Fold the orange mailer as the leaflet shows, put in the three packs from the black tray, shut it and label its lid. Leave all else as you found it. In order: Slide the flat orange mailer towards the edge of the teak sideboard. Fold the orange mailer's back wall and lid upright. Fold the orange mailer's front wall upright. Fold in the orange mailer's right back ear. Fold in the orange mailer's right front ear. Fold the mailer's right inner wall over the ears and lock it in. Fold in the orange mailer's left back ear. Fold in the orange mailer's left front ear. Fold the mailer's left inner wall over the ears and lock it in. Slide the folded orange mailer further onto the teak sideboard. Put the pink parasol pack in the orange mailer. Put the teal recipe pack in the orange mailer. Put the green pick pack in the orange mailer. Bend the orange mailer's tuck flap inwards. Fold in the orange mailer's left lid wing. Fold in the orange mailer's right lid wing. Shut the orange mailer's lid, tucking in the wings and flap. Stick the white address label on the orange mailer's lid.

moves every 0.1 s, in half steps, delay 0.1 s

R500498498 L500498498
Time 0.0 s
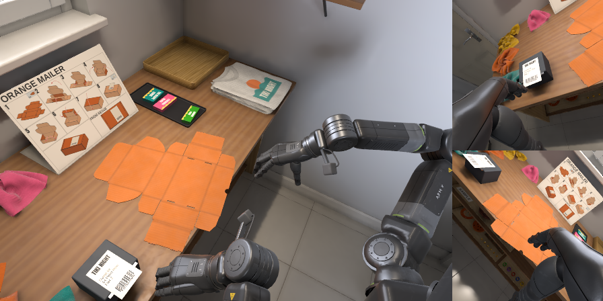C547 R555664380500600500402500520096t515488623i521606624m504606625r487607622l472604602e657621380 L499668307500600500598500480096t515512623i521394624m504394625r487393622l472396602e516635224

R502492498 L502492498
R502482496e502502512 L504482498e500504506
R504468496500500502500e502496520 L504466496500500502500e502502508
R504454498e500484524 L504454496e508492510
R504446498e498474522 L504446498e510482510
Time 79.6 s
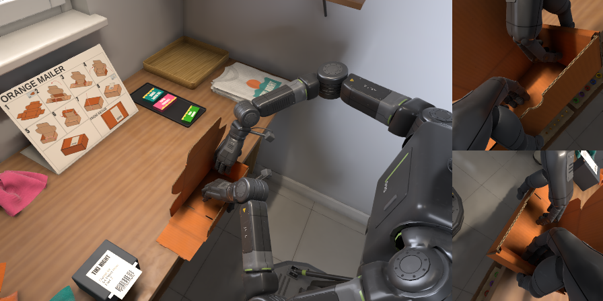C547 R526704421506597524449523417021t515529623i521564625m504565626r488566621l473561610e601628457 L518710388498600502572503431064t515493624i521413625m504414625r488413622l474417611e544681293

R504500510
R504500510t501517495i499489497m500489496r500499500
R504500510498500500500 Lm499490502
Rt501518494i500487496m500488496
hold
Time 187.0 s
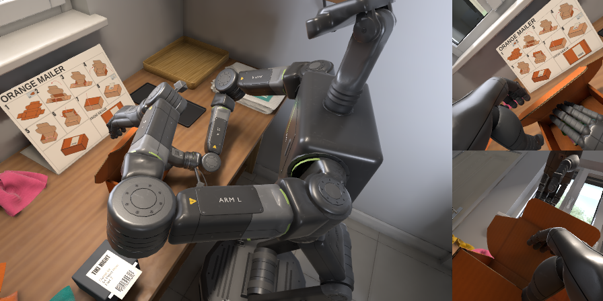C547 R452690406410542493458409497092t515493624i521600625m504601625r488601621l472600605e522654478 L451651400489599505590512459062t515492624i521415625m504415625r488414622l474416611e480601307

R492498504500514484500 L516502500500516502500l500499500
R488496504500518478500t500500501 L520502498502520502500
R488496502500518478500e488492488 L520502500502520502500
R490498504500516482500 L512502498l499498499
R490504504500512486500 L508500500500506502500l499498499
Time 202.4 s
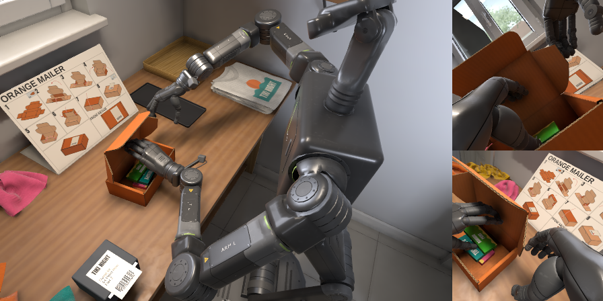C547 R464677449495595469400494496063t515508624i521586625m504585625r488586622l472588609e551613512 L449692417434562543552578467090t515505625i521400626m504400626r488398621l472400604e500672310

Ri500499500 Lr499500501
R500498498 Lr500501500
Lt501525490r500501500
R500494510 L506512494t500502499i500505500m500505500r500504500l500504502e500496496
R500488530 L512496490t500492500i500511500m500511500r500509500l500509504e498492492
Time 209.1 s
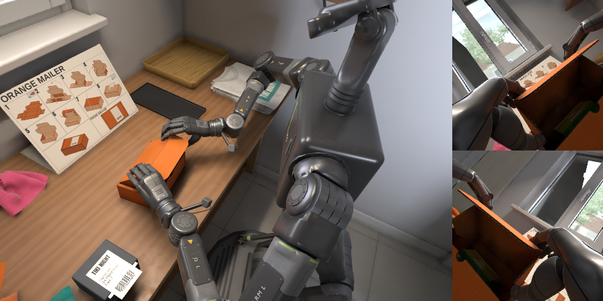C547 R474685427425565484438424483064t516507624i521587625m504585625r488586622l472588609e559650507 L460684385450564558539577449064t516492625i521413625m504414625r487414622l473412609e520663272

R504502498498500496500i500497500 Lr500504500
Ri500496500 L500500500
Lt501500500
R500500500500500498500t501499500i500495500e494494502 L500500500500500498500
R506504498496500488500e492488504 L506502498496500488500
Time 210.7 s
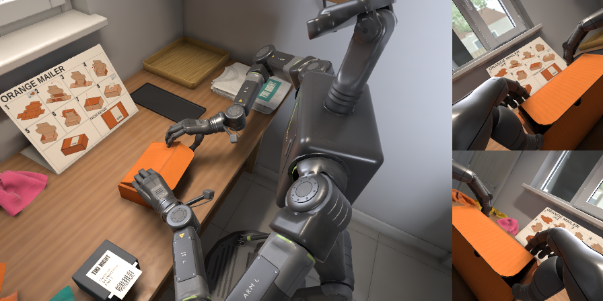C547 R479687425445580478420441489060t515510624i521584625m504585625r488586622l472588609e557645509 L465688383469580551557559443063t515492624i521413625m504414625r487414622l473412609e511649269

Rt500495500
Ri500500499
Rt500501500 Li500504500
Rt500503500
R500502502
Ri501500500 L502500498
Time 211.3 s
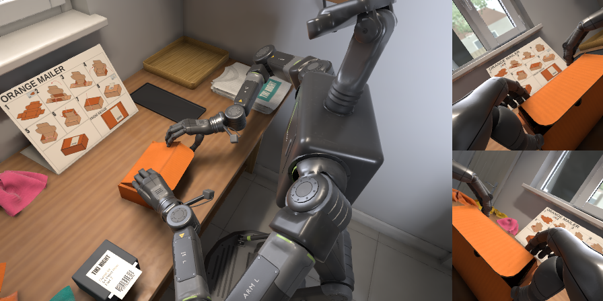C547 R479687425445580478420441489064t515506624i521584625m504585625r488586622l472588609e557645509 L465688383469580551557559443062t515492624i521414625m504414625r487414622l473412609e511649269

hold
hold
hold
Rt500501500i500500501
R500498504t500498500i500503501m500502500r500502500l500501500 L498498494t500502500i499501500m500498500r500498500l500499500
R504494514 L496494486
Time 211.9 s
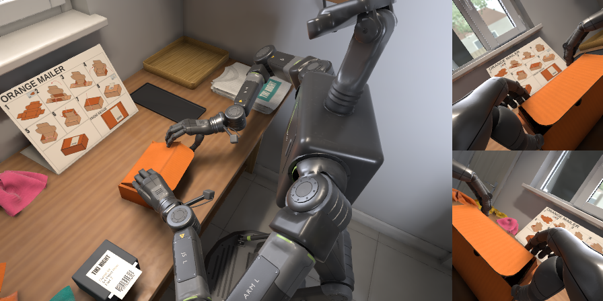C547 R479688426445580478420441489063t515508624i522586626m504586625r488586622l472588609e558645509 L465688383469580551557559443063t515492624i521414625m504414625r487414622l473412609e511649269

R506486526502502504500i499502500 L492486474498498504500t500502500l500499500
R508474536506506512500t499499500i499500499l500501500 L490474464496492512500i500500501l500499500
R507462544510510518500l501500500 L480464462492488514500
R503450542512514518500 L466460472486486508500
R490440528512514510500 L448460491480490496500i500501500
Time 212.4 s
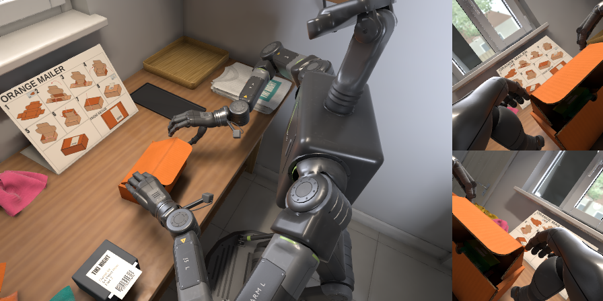C547 R480682434437576485424435489066t515506624i521587625m504587625r488588622l473590609e564642512 L461682375461580546557560444066t515494624i521413626m504412625r487412622l472410609e514645264

R474430502508514494500l500501500e458474497 L434466511474494484500i500499499
R464426480504514482500e422468487 L426472523472498474500
R460422468502512474500 L422476531470500468500
R458416463502514470500 L416472531468500466500
R457414455502514468500 L422474537466504466500
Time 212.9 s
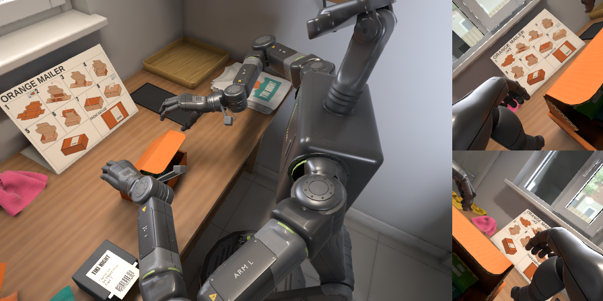C547 R474666434442581495419442495067t515506624i521587625m504587625r488588622l473590609e553635511 L446676377472592527566539436066t515494624i521413625m504412625r487412622l472410609e498631273

R459424442502516466500e373438432 L434484539468508468500
R467452424502514464500e377448417 L456496537476520478500
R477486408500510464500e389468403 L476504530486536490500
R483516402500508466500e407490401 L492514524494548498500
R485524402498508468500e421500397 L500520524498552500500
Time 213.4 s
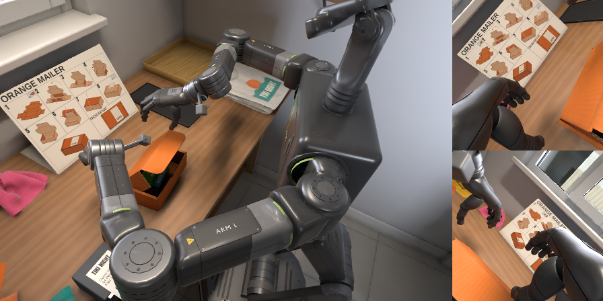C547 R465653415471596501404471505067t515506624i521587625m504587625r488588622l473590609e523623493 L432675386496600505557506418066t515494624i521413625m504412625r487412622l472410609e483617294

R483530414498508476500e439508409 L504526526498554500500
R477530436 L502526528496554500500
R482524466500500498500 L502526530496554500500
R492512488 L504526534496554500500
L506528530494554500500
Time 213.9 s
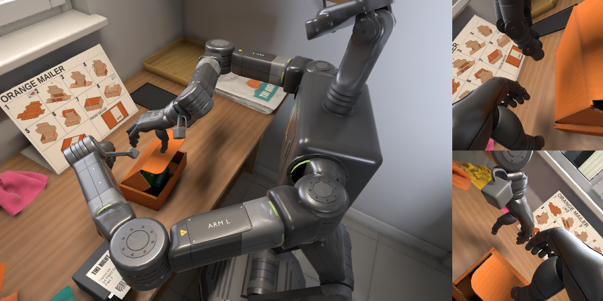C547 R460660399485599502402485510067t515506624i521587625m504587625r488588622l473590609e509625473 L432682393499600504514504401066t515494624i521413625m504412625r487412622l472410609e479625304

L506528528494554500500
L506532526496546500500
L508540526498536500500
L512552522498522500500e501522550
L516560518
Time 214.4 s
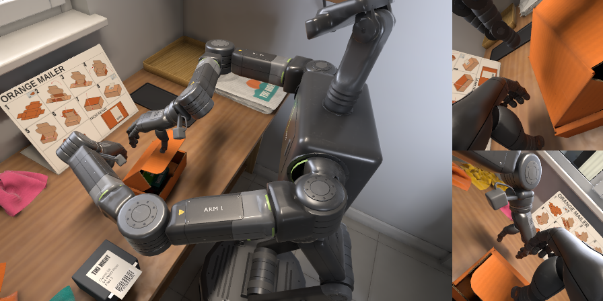C547 R460660399485599502402485509067t515506624i521587625m504587625r488588622l473590609e509625473 L433691400500600500475501403066t515494624i521413625m504412625r487412622l472410609e477632321

L520548508
L526524498
L520504494
L512500496
hold
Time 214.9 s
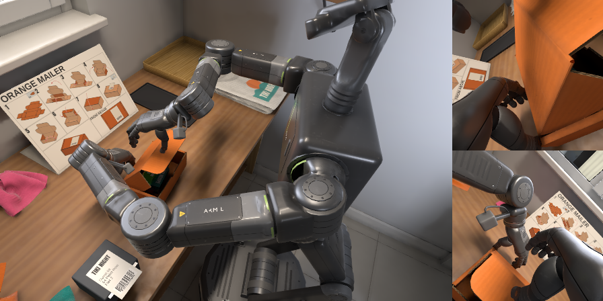C547 R461660399485599502402485509067t515506624i521587625m504587625r488588622l473590609e509625473 L437699401500600500474500404066t515494624i521413625m504412625r487412622l472410609e478637322

hold
hold
R506510498500500498500
R510522496500500496500
R512530496500500494500
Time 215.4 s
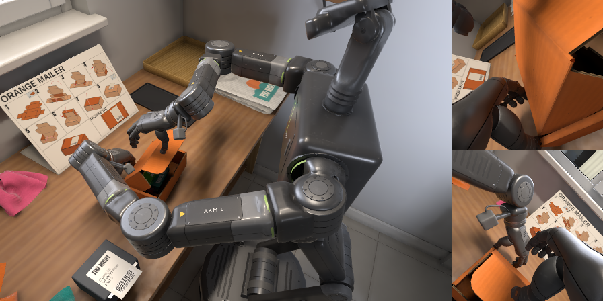C547 R461662399486599501401486509067t515506624i521587625m504587625r488588622l473590609e509625473 L437699401500600500474500404066t515494624i521413625m504412625r487412622l472410609e478637322

R512532496500500492500
R510536498498500492500
R508540498498500492500
R506540500500500492500
R506540498500500494500t500501500e502514498 Lt500501500
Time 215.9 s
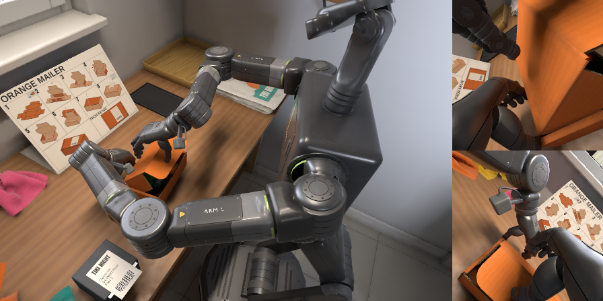C547 R463671398492600501401492509067t515505624i521587625m504587625r488588622l473590609e510631473 L438699401500600500474500404066t515494624i521413625m504412625r487412622l472410609e478637322

R504542500
R502540502
R498538502500500504500t500503500
R494536504500500506500t500504500
R490532506502500508500t500506500 L502498500500502500500
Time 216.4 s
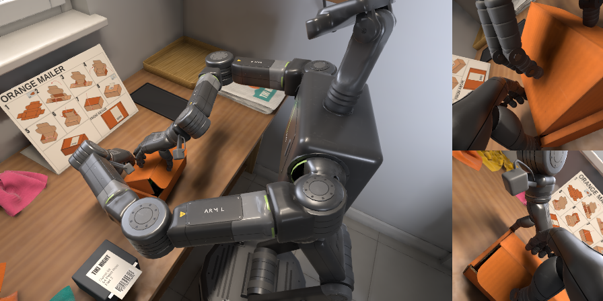C547 R464681398494600500401494509070t515502624i521587625m504587625r488588622l473590609e511635472 L437699401500600500474500403067t515494624i520413625m504412625r487412622l472410609e478637322

R488530506502500508500 Lt501500500i501500500
R496528504502500516500t499508500 L504498500
R504526502502500524500t499509500
R512522498502500528500t499510500
R512518498502500524500t499509501 Li502499501
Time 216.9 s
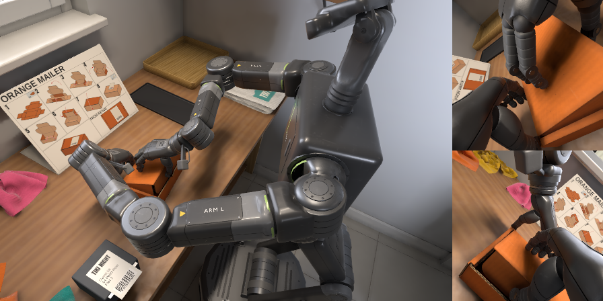C547 R462688398482598502402482509069t516503624i521587625m504587625r488588622l473590609e513641473 L437699401500600500473500404067t515494624i520413625m504412625r487412622l472410609e478637322

R512512496500500506500t499509501e502506500
R508510496498500486500e496494498
R508512496498500470500 Lt502500500i502500500
R512514498498500466500 Lt501499500i501498500
R512516498498500470500
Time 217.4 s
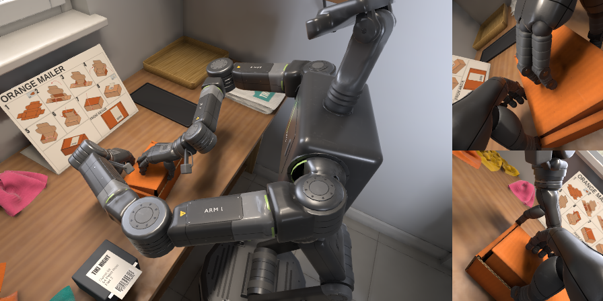C547 R465691398488599501401487509068t515506625i520589625m504590624r488588622l473590609e513642472 L437699401500600500473500404067t515494624i521412626m504412625r487412622l472410609e478637322

R510518498498500478500i501497501m500496501 Lt500499500
Li500499499
Rt500502500m500493501
Rt499500500 Lt500499500
Rt500499500m501493501 Li501500500
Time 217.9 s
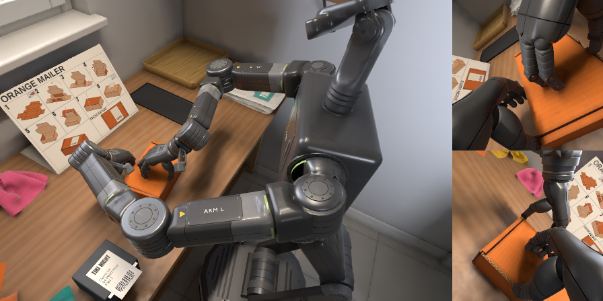C547 R466693397498600500400498510063t515511625i521588626m504590625r488588622l473590609e512642472 L437699401500600500473500404066t515493624i520411625m504412625r487412622l472410609e478637322

Rt500498500
R506498500t500497500m501494501 L500488502t501489500i500505501m500505500r500505500l500506500
R506480500t500497500i500500499 L492472504t502473497i500513500m500509499
R504464510498494498500t500497500m500495500 L486454500500492500500t503459490i500522498m500514498r500505500l500505500
R500450530498486502500i500501500m500501500e513466542 L486444490500476500500t504460485i500525495m500516497r500508500l500506500
R500458540500484502500m499504499e519466550 L492448486500470502500t498512503i501500500m500501501r500508500l500507500
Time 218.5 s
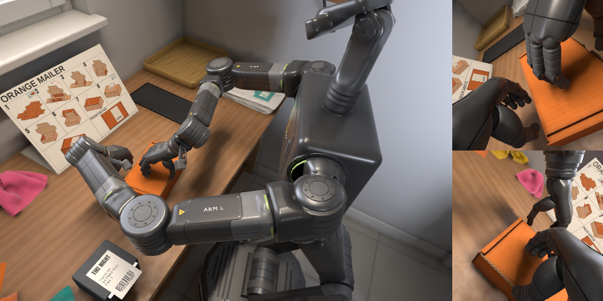C547 R467690398499600500400499508062t514508625i522586625m505583626r488588622l473590609e512640473 L436695401501600500475500403028t517466621i521425625m504422624r487417622l473416609e478635322

R502476526500490502500 L498470490t497521508i500497502m500499502r500504500
Rt501499500 Li500498502m500502502r500506500l500507500
Rm500501500 Lm500505500r500506500l500505500
R500498500 Li500502500m500505500r500506500l500505500
Lt501490498i500505499m500503499r500505500l500504500
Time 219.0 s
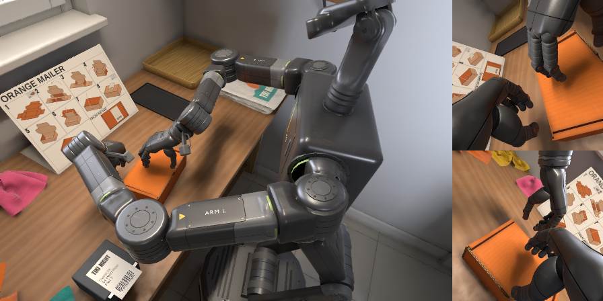C547 R466685403498600500400498501066t515506625i522587626m504587625r488588622l473590609e515636479 L434688399500600500488500401027t515473624i521433625m504430625r487428622l473427609e478631317

R502494510500496502500 L502490496500494500500t500500501i501500500m500503500
R503480542498482504500 L500466486500476500500t501492498i500505499m500503499
R503468576498468506500 L496444476500460500500t500505501i500498501m500501500
R501460598498462508500 L498436468500450500500
R499462602498460510500e589460595 L501444458504448502500
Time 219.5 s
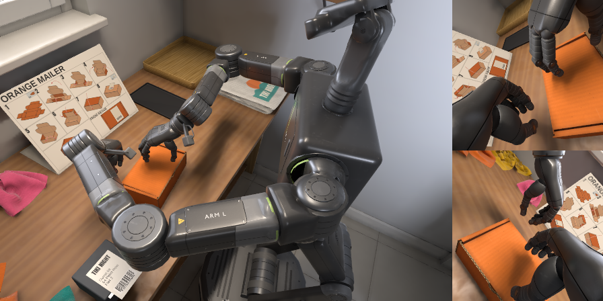C547 R466682410496600499401496490066t515506625i522587626m504588625r488588622l473590609e521634488 L434683396500600500502500400017t516467623i521437625m504434625r487433622l473431609e478627311

R497462598496460510500 L505454438512452506500
R497464598498460508500 L511462416520454510500e545472385
R497462598498460508500 L519470402522454514500
R497466584498466508500 L523476402524456514500
R499478550498480506500 L525478402524458514500
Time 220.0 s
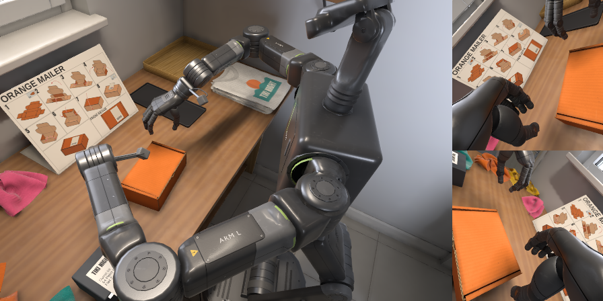C547 R465674433490599495409489459066t515506625i522587626m504588625r488588622l473590609e544624509 L434673383493599508539510409024t515473624i521434626m504434625r487433622l473431609e487618286

R500492518500492502500 L523480402524458514500
L523480402524456514500
L519482414520462512500
L513486448512476506500
hold
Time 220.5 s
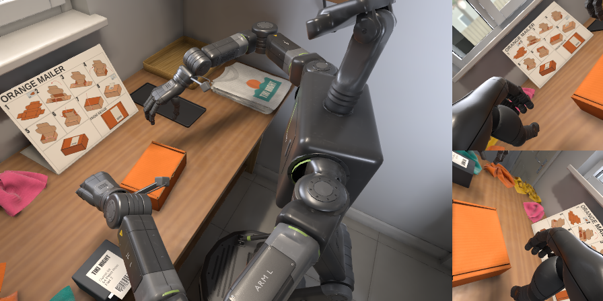C547 R465670442488599493416486448066t515506625i522587626m504588625r488588622l473590609e549623511 L440667356473593524568536436024t515473624i521434626m504434625r487433622l473431609e509621262

L500498502500498500500
hold
hold
hold
L502498500
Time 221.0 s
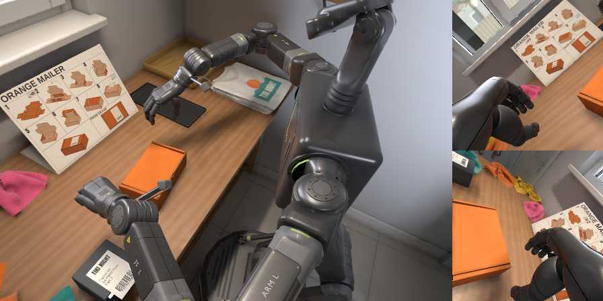C547 R465670442488599493415486449066t515506625i522587626m504588625r488588622l473590609e549623511 L440666354471593524571537440024t515473624i521434626m504434625r487433622l473431609e511622260

hold
R504498498 L502500500
hold
hold
hold
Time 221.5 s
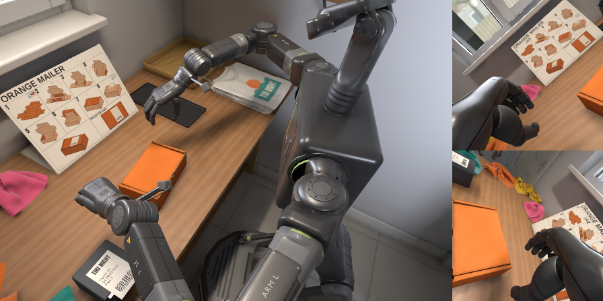C547 R465670442488599493415486448066t515506625i522587626m504588625r488588622l473590609e549623511 L440666354471593524571537440024t515473624i521434626m504434625r487433622l473431609e511622260

B498500499
B489499494
B475499486
B460499477
B451498472
B447498469
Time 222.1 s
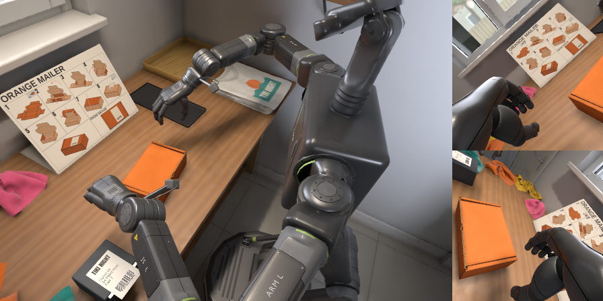C547 R472671444489599493414487451066t515506625i522587626m504588625r488588622l473590609e563623510 L444667357473593525569537438024t515473624i521434626m504434625r487433622l473431609e516622261

B449498471
B458499476
B472499484
B488500492
hold
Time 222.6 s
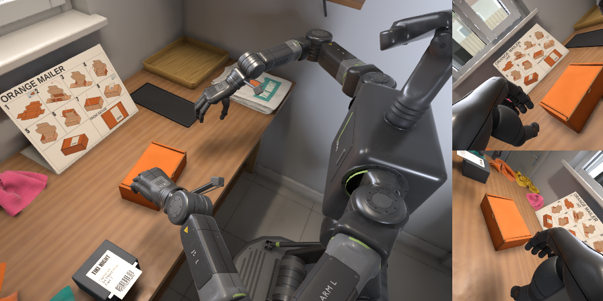C547 R507669448486599495410485460066t515506625i522587626m504588625r488588622l473590609e597623506 L471666364474593528562538431024t515473624i521434626m504434625r487433622l473431609e527622262

hold
hold
hold
hold
hold
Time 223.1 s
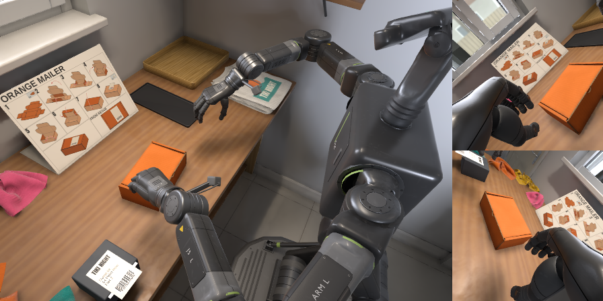C547 R505671448487599494409486460066t515506625i522587626m504588625r488588622l473590609e598623506 L469667365475593528562537431024t515473624i521434626m504434625r487433622l473431609e527622262

hold
hold
hold
L502498500
R488502498500498500500 L506504480502496504500
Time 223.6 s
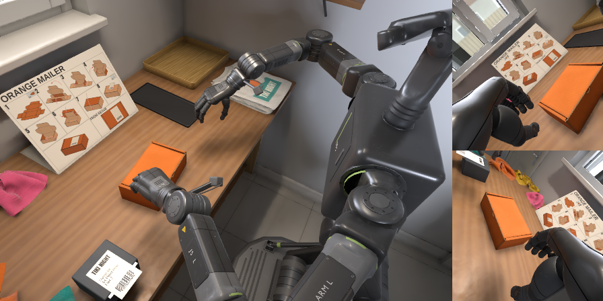C547 R506670448487599495409486460066t515506625i522587626m504588625r488588622l473590609e598623506 L470667364475593528562537431024t515473624i521434626m504434625r487433622l473431609e527622262

R456510493500496500500 L511516442508486512500
R430518489500494500500 L517526410512478518500
R426518487500492500500 L519528404514476520500
R434516489500494502500 L517526414512478518500
R438514491500494502500 L515524422510480518500
